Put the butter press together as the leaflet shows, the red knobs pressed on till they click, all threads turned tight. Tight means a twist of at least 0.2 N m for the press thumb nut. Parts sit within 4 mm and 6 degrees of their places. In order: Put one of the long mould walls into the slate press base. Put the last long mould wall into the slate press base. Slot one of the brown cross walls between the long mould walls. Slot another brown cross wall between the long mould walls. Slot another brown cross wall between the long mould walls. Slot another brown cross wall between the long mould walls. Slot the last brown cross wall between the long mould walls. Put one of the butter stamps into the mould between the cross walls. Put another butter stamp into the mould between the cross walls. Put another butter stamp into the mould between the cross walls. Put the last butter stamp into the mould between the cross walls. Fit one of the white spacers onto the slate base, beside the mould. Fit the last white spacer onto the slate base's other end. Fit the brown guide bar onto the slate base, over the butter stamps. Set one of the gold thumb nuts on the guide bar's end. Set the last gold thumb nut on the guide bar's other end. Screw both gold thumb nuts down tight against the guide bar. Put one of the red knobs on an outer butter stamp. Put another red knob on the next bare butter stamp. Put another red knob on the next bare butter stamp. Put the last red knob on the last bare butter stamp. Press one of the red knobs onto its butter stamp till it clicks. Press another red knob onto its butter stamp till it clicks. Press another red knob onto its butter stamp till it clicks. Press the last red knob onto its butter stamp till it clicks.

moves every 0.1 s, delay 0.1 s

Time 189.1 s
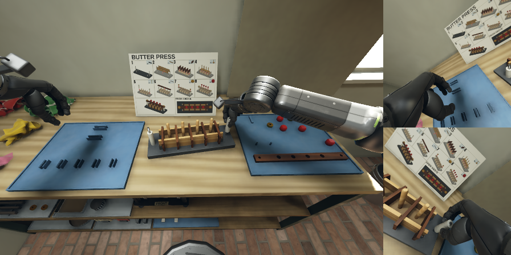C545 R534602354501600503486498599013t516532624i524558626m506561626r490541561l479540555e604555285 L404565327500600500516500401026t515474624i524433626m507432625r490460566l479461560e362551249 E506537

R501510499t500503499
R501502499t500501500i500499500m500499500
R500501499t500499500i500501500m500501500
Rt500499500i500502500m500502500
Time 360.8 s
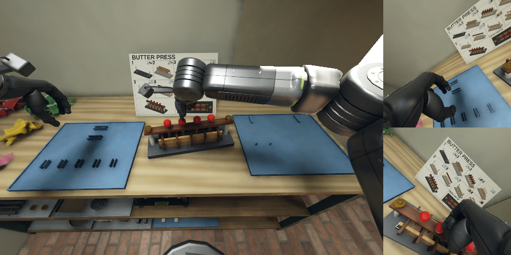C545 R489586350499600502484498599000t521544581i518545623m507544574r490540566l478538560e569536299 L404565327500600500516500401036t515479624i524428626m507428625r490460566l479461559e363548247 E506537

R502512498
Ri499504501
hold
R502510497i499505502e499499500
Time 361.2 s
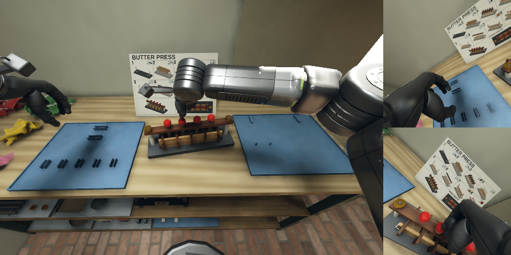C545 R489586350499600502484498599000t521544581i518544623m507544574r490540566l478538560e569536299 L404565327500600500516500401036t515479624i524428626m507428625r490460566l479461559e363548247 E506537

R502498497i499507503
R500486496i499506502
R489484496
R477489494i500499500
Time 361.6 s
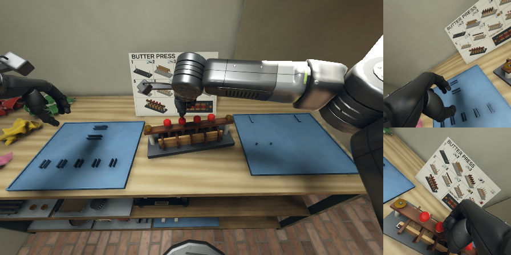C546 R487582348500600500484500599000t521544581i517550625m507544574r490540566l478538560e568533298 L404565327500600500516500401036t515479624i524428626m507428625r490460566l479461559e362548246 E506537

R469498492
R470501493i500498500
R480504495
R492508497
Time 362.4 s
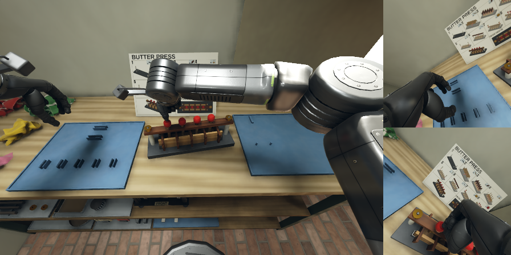C545 R475586347499600501484499599000t521544581i518545624m507544574r490540566l478538560e557534300 L405565327500600500516500401036t515479624i524428626m507428625r490460566l479461559e363548247 E506537

Ri500502501
R502512498
Ri499503501
Ri499505502
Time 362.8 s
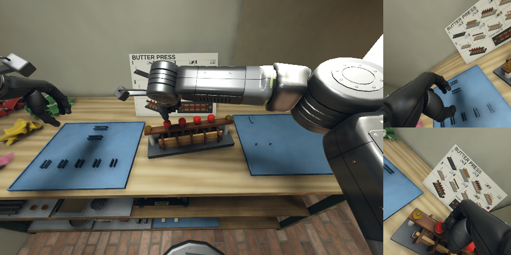C545 R475586347499600502484498599000t521544581i518544623m507544574r490540566l478538560e557535300 L404565327500600500516500401036t515479624i524428626m507428625r490460566l479461559e363548247 E506537

Ri499506502
R502502497 Lt500505500i500495500m500495500
R502485497i499506502 Lt500511500i500489500m500489500
R503467498i499506502 Lt500516500i500484500m500485500
R507454498i500501500 Lt500518500i500483500m500483500
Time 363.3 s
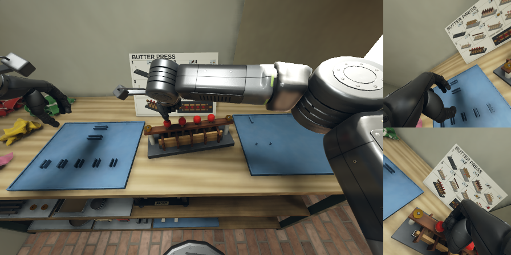C546 R475583346500600500484500599000t521544581i517549625m507544574r490540566l478538560e557532299 L404565327500600500516500401051t515486625i524420626m507420625r490460566l479461559e363548247 E506537

R517458494500502500500i500498499e510478493 Lt500518500i500483500m500483500
R530468490500505500500e523480491 Lt500517499i500483499m500482500
R542478487500507500500i500498500e532485491 Lt500512498
R549490486499508500500e540492490
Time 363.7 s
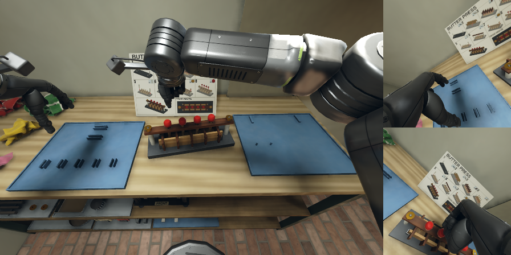C545 R482569344500600500487500599000t521544581i517548624m507544574r490540566l478538560e562525297 L405565327500600500516500401091t515506625i524400626m507401626r490460566l479461559e363548247 E506537

R552497485499508500500
R553498484500508500500 Li500499500
R553498483500508500500
R553498483499508499500i500501500e542499481
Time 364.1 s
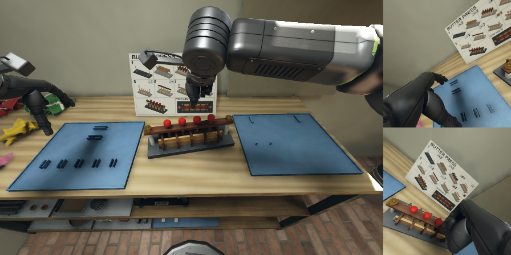C546 R502566339499600501498499600000t521544581i517547624m507544574r490540566l478538560e580523292 L404565327500600500516500401096t515512623i524394624m507394626r490460566l479461559e363548247 E506537

R553498484499509499500e541500479
R554498484499509500500e540501476
R553499484500508500500
R554499484500508499500
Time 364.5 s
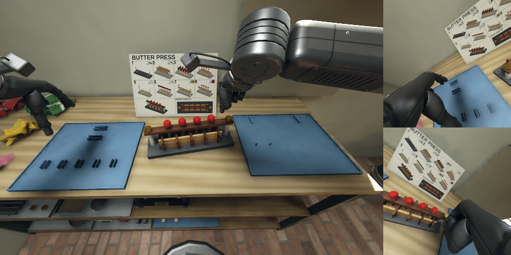C545 R526566332499600500512500599000t521544581i517548624m507544574r490540566l478538560e602525280 L404565327500600500516500401096t515512623i524395624m507394626r490460566l479461559e362549247 E506537

R553498484499508499500
R553498484499508500500
R552498484500508500500e532507465
R553498484500508500500
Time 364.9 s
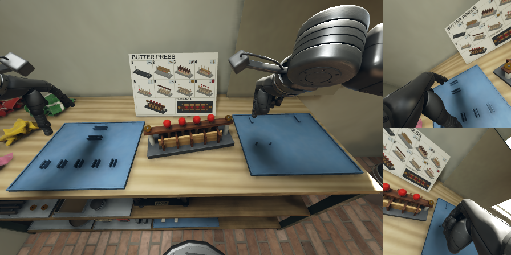C545 R547565325499600500523500597000t521544581i517548624m507544574r490540566l478538560e616528267 L404565327500600500516500401096t515512623i524395624m507394626r490460566l479461559e362548247 E506537

R553498484500508500500
R553499485499508499500
R540499488499507499500
R521499493
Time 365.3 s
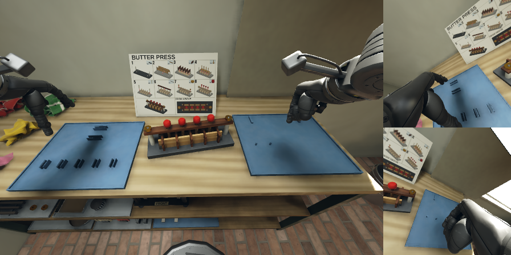C545 R569565319500600500534500594000t521544581i517548624m507544574r490540566l478538560e626534253 L404565327500600500516500401096t515512623i524395624m507394626r490460566l479461559e362549247 E506537

R506499498
R501499500
hold
hold
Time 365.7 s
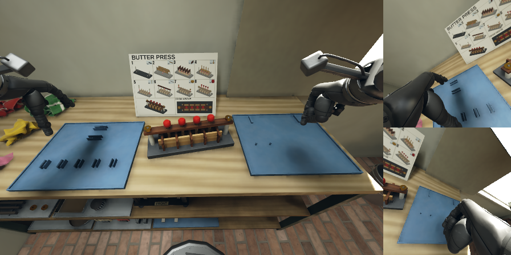C545 R572565318500600500536500593000t521544581i517548624m507544574r490540566l478538560e627534251 L404565327500600500516500401096t515512623i524395624m507394626r490460566l479461559e362549247 E506537

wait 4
R499500500
L501499500
R500500500
hold
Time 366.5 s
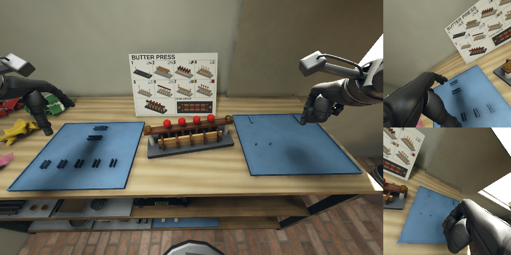C545 R571565319500600500536500593000t521544581i517548624m507544574r490540566l478538560e627534252 L404565327500600500516500401096t515512623i524395624m507394626r490460566l479461559e362548247 E506537

hold
Ri500498500
Rt499501508i499506502m499500504r500500501
Rt498492529i499526505m499501520r500498513l500499505
Rt495468542i501544503m498522542r498512541l500501527
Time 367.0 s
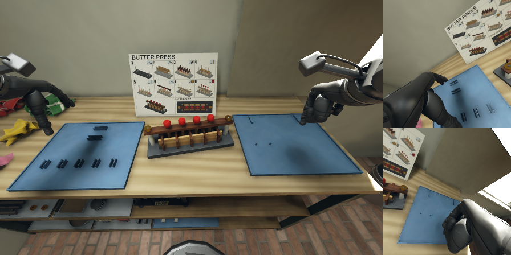C545 R571565319500600500536500593000t521544585i517551626m506543577r490540567l478538560e627534252 L404565328500600500516500401096t515512623i524395624m507394626r490460566l479461559e362548247 E506537

Rt495449533i503543499m498555544r497544553l497525546
Rt496455514i505532495m499553528r497561540l493555540
Rt498472500i504517496m500536508r500549515l494563515
Ri502511497m500518500l498538497
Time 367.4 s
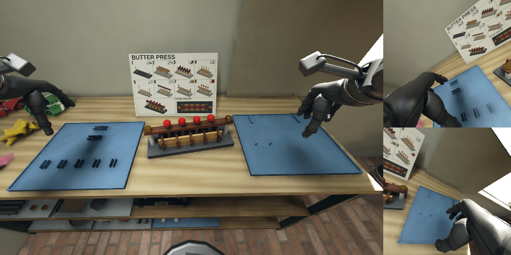C545 R571565319500600500536500593077t516500625i519595627m504589625r487577622l474562608e627534252 L404565328500600500516500401096t515512623i524395624m507394626r490460566l479461559e362548247 E506537

Rt500495499r500513498l500517493
Rl500507496
hold
hold
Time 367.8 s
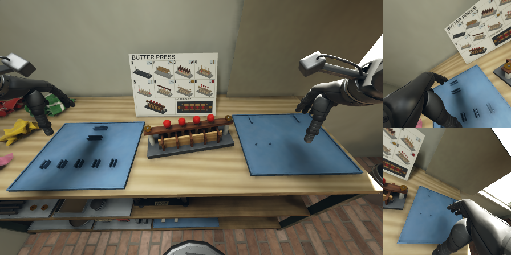C545 R571565319500600500536500593096t515488623i521606624m504606625r487606622l472602603e627534252 L404565327500600500516500401096t515512623i524395624m507394626r490460566l479461559e362548247 E506537

hold
hold
hold
hold
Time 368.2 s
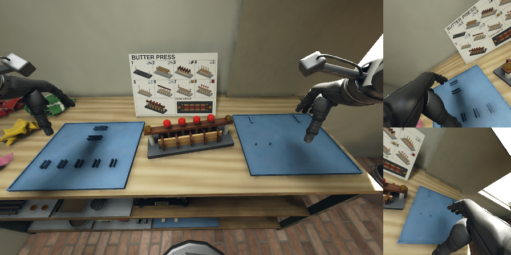C545 R571565319500600500536500593096t515488623i521606624m504606625r487607622l472602604e627534252 L404565327500600500516500401096t515512623i524395624m507394626r490460566l479461559e362548247 E506537

hold
hold
hold
hold
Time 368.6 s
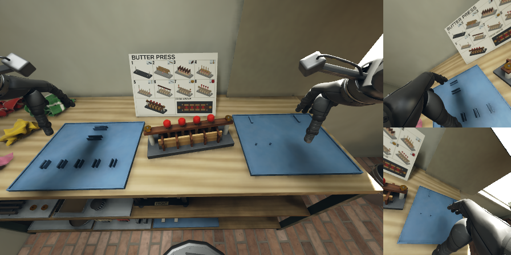C545 R571565319500600500536500593096t515488623i521606624m504606625r487607622l472602604e627534252 L404565327500600500516500401096t515512623i524395624m507394626r490460566l479461559e362548247 E506537

done
